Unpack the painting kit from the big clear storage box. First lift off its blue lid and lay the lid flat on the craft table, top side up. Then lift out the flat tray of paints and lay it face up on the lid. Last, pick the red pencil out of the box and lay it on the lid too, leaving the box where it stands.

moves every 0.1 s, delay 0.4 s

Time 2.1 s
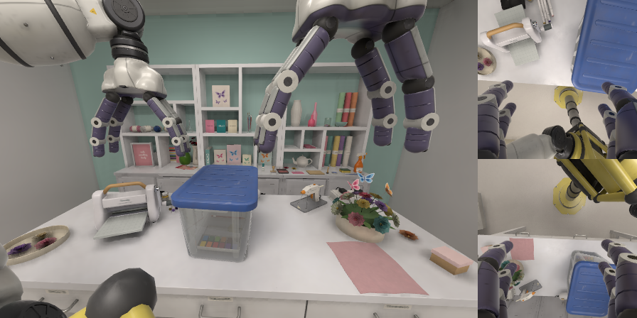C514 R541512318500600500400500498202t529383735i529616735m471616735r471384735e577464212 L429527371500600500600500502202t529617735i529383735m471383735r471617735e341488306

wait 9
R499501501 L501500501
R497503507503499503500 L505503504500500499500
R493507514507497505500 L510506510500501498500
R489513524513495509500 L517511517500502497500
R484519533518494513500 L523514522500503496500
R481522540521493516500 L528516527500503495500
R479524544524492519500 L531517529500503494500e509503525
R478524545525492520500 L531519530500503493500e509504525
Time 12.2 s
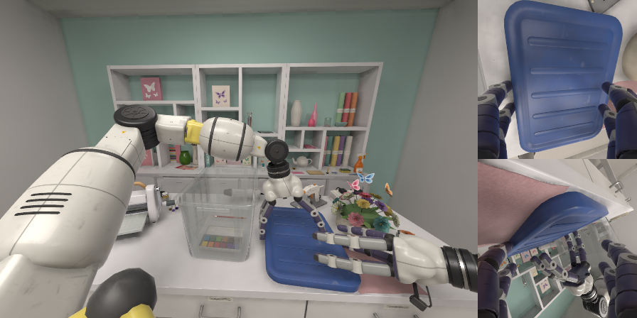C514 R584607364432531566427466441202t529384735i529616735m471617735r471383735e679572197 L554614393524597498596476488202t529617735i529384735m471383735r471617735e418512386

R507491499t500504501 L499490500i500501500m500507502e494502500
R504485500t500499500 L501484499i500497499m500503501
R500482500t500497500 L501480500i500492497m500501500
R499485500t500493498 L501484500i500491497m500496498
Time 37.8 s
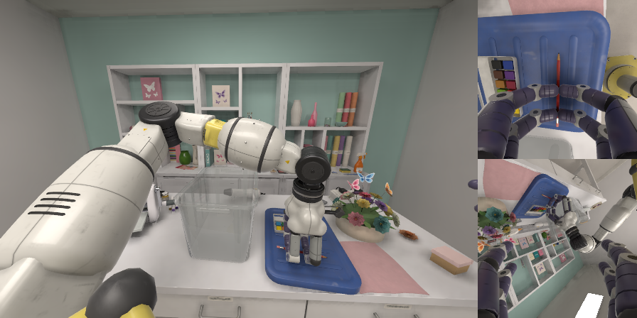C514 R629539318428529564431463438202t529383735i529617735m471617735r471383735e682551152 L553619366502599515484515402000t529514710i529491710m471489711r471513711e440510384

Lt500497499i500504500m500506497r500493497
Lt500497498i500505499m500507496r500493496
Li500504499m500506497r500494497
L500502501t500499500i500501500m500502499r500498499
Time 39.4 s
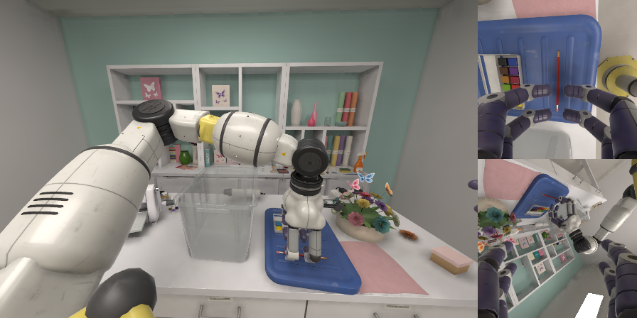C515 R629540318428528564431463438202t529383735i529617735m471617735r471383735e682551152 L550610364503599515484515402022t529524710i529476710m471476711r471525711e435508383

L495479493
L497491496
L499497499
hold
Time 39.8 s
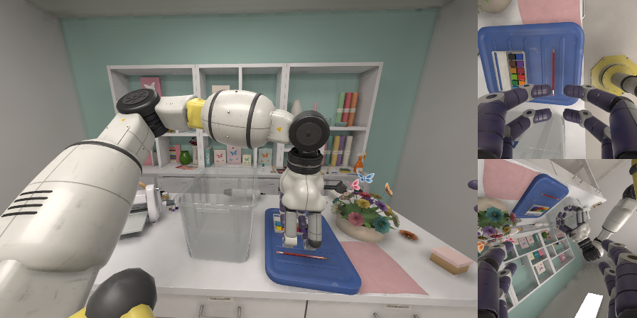C514 R629540318428528564431463438202t529383735i529617735m471617735r471383735e683551152 L545592358504599515484515402023t529524710i529476711m471475711r471525711e429501379

hold
hold
hold
hold
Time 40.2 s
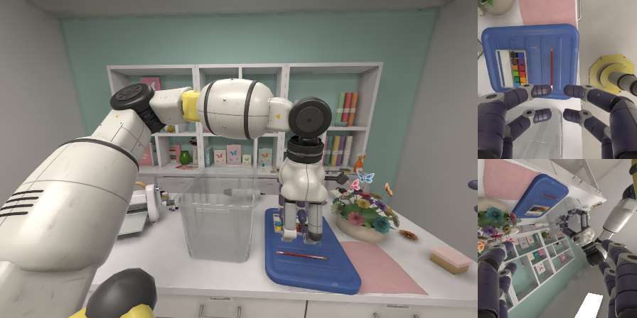C514 R629540318428528564431463438202t529383735i529617735m471617735r471383735e683551152 L544587356503599515484515402023t529524710i529476711m471475711r471525711e428498377

hold
hold
hold
hold
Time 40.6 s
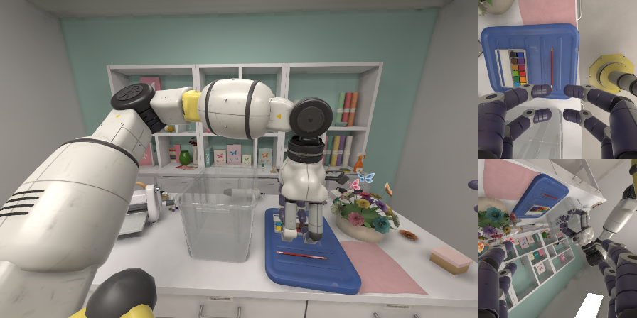C514 R629540318428528564431463438202t529383735i529617735m471617735r471383735e683551152 L544587356503599515484515402023t529524710i529476711m471475711r471525711e429498377

hold
hold
hold
hold
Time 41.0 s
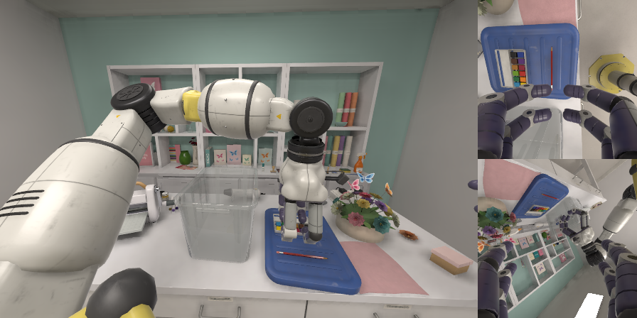C514 R629540318428528564431463438202t529383735i529617735m471617735r471383735e683551152 L544587356503599515484515402023t529524710i529476711m471475711r471525711e429498377

hold
hold
hold
hold
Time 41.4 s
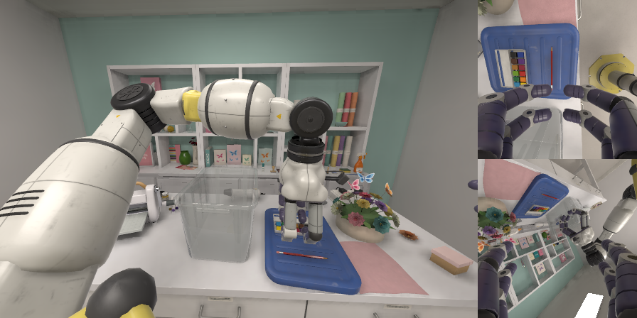C514 R629540318428528564431463438202t529383735i529617735m471617735r471383735e683551152 L544587356503599515484515402023t529524710i529476711m471475711r471525711e429498377

done
